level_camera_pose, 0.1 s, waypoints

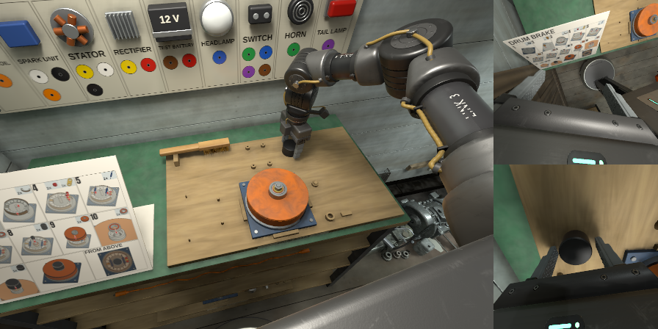R 149 589 566, 0 100 0, 38 0 -92, 71. L -426 135 123, 9 97 20, 96 -4 -26, 110. Base. Head -18 50. Camera 630, 0 77 64, 100 0 0
R537647392500600500538500408071 L394534281509597520596496474110 B500500500 E500500

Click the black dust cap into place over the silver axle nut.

R537647392500600500538500408031 L394533281510598520596496474110 E503498
